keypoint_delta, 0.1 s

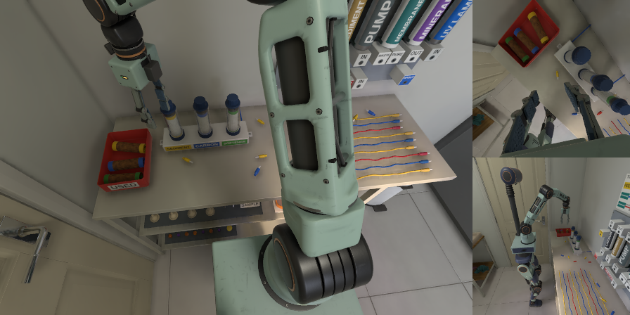R -225 453 446, 0 100 0, 34 0 94, 65. Base. Head -8 57. Camera 743, 0 84 55, 100 0 0

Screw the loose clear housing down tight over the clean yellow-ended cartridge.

done
